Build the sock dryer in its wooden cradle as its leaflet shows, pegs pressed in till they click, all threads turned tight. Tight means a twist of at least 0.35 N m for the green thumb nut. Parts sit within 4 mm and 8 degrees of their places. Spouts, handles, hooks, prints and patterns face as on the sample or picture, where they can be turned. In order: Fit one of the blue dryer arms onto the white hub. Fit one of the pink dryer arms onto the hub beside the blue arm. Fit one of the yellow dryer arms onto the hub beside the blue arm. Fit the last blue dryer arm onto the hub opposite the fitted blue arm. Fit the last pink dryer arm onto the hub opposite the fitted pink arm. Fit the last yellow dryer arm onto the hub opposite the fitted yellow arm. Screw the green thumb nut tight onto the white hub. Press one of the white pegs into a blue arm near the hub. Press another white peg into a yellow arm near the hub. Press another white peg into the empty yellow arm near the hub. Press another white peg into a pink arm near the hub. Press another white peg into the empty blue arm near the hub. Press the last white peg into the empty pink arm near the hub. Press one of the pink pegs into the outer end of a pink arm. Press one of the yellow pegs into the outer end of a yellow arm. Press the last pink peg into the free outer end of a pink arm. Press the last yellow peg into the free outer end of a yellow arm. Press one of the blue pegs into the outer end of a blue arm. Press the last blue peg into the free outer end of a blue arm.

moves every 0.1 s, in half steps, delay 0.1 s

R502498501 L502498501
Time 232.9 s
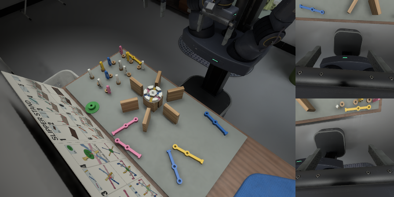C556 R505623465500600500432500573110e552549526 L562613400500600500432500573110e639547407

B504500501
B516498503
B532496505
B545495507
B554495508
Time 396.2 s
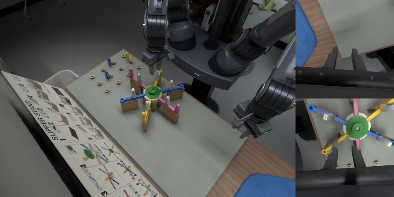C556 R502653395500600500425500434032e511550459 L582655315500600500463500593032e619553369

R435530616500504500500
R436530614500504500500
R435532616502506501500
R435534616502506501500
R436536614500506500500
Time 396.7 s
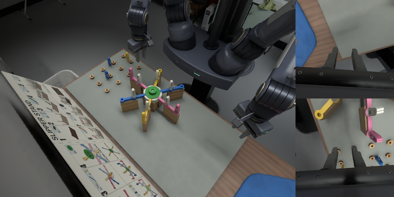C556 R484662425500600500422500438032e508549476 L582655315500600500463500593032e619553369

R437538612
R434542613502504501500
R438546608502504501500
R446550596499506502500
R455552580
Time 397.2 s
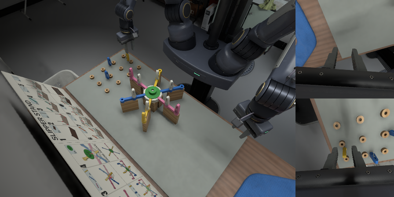C556 R468674452500600500419500441032e503551482 L582655315500600500463500593032e619553369

R471546552e461516477
R485540527502502501500e466516474
R495522509e478510483
Re494504494
R502498501
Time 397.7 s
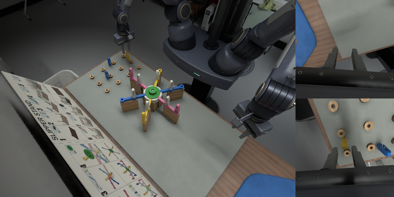C556 R464682460500600500418500442032e496554478 L581655315500600500463500593032e619553369

hold
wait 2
R500500500
R501500498
hold
hold
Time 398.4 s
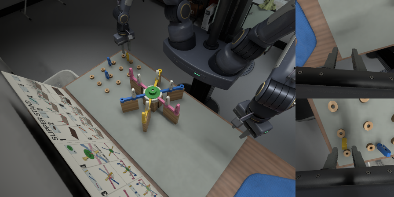C556 R464682459500600500418500442032e496554478 L582655315500600500463500593032e619553369

hold
R503520503500498500500
R505542504
R504556501
R502556501
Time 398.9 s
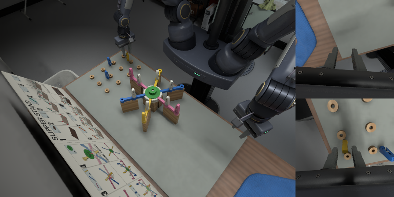C556 R464689459500600500419500442032e490558474 L582655315500600500463500593032e619553369

R501546503
R501532503
R500514500
R502504501
hold
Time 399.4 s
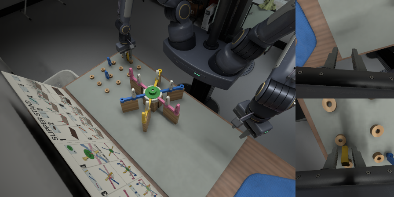C556 R464697459500600500419500442032e483563470 L582655315500600500463500593032e619553369

hold
R500498500500500500468
hold
hold
R501500503
hold
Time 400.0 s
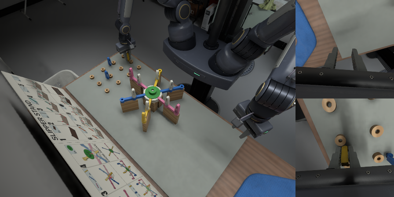C556 R464697459500600500419500442012e483563470 L582655315500600500463500593032e619553369

hold
R501496503
R502482501
R505464497500504500500
R521442481500512500500
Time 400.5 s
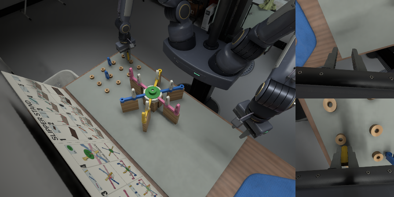C556 R465693459500600500418500443012e487561471 L581655315500600500463500593032e619553369

R539430462499522502500
R560430444500532500500
R573436431498538499500
R580442423500542500500
R585448420500544500500
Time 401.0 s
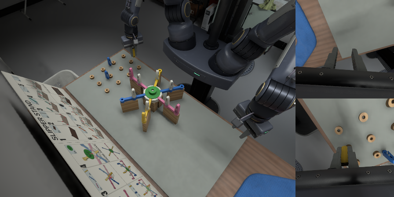C556 R480676444499600500405499468012e506550473 L582655315500600500463500593032e619553369

R587454419501544498500
R587456419499544497500
R588458417498544499500e549488480
R585464418498544499500
R577472424498540499500
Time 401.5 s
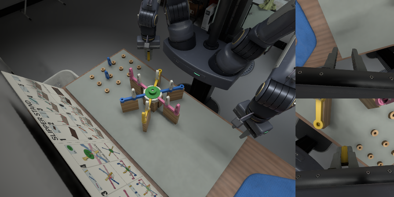C556 R502665423499600500400499507012e519546469 L582655315500600500463500593032e619553369

R567482435499534497500
R546500456499524497500
R527514475498514499500
R511512491
hold
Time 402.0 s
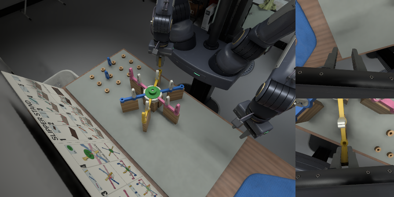C556 R513665413500600500403500526012e525546461 L582655315500600500463500593032e619553369

R499500502
hold
R499502502
R499510502501500498500
R497522501503502499500
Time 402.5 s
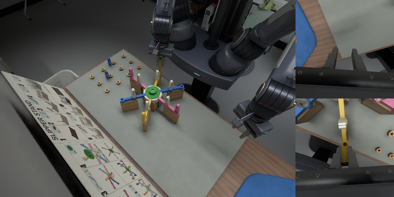C556 R513666413500600500403500526012e525546460 L582655315500600500463500593032e619553369

R497526501
R499524502
R501520503
R501518503
R501518503
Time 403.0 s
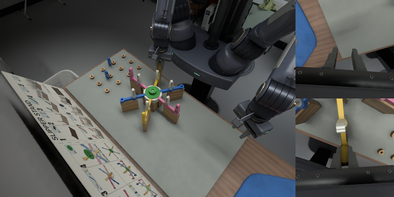C556 R513672413500600501404500527012e524548453 L582655315500600500463500593032e619553369

R499520502
R499522502
R499524502
R499514502
R499502502
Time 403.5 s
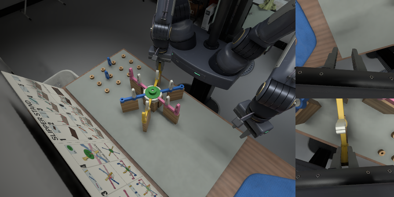C556 R513673413500600500404500527012e524548452 L582655315500600500463500593032e619553369

R499500502
hold
R501500503
hold
R501500503500500500520
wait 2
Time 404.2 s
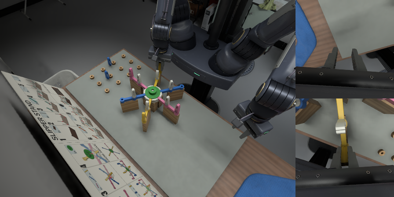C556 R513673412500600501404500527012e524548453 L582655315500600500463500593032e619553369

hold
hold
hold
R499496502
R499480502
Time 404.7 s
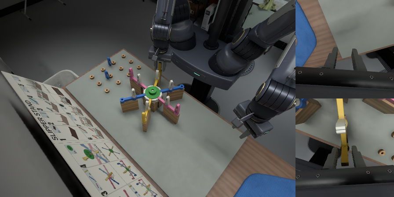C556 R513673413500600501404500527032e524548453 L582655315500600500463500593032e619553369

R499456502
R499424502
R497402503
R477388505500506500500
R451396509500512500500
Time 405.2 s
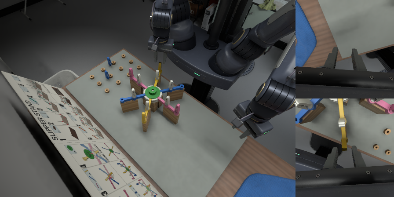C556 R511652413500600500404500528032e523545472 L582655315500600500463500593032e619553369

R416448513500516500500
R388496516500520500500e487504481
R372530518502524501500
R372540518499524502500
R372544518499524502500
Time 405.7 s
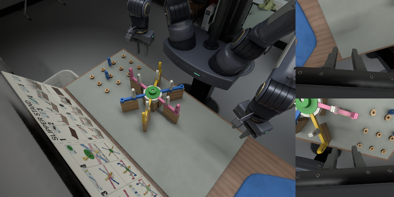C556 R484650416501600500411501545032e518546469 L582655315500600500463500593032e619553369

R374544520499522502500
R379546518499522502500
R379552518499522502500
R383562517499522502500
R390570515499520502500
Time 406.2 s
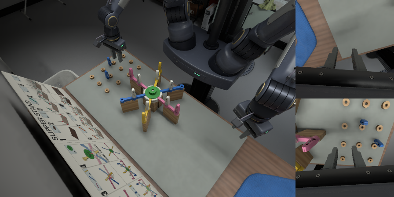C556 R452664420501600500421500562032e502555452 L582655315500600500463500593032e619553369

R410576513499518502500
R434578508497514501500
R465566505497508501500
R487548502500504500500
R497522501
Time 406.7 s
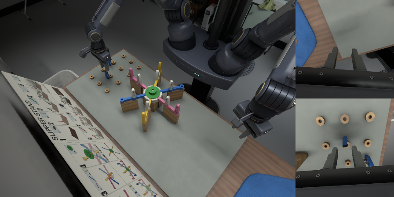C556 R436681421501600500428500570032e488568443 L582655315500600500463500593032e619553369

R502508501
hold
hold
R502520501499500502500
R500542500
